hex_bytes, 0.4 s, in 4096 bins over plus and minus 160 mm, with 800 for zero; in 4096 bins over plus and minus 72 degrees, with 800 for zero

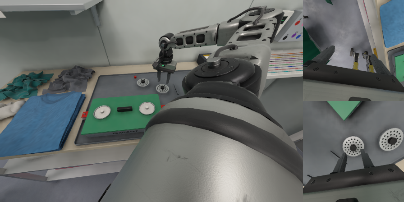R 69 384 509, 0 100 0, -92 0 40, 42. L -518 210 -73, 0 100 0, 50 0 87, 110. Base. Head -60 48. Camera 466, 0 74 67, 100 0 0

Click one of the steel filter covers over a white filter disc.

7FF7FA85C8008008009DC800800800800800800000800800800800800
